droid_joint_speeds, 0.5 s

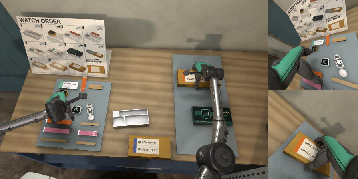R joints 91 43 -69 44 75 -56 -2, 732 -422 37, -1 -1 -100, 100 0 -1, 88, tips 15 -4 125, 21 98 125, 4 99 125, -12 99 122, -28 95 107. L joints 99 51 -79 122 56 -105 97, 507 178 107, 0 -1 -100, -83 -56 1, 96, tips 15 13 123, 21 -105 124, 4 -106 126, -12 -107 122, -28 -105 102. Torso joints 172. Base. Camera 186 -154 907, 47 4 -88, 6 -100 -2

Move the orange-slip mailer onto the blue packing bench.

[0.09, 0.12, 0.00, 0.38, -0.12, -0.19, 0.29, 0.25, 0.002, 0.002, -0.001, 0.000, -0.006, 0.000, 0.000, 0.000, 0.000, 0.000, 0.001, -0.001, 0.000, -0.002, 0.001, 0.00, 0.00, 0.00, 0.00, 0.00, 0.00, 0.00, 0.00, 0.000, 0.000, 0.000, 0.000, 0.000, 0.000, 0.000, 0.000, 0.000, 0.000, 0.000, 0.000, 0.000, 0.000, 0.000, 0.000, 0.000, 0.000, 0.000]
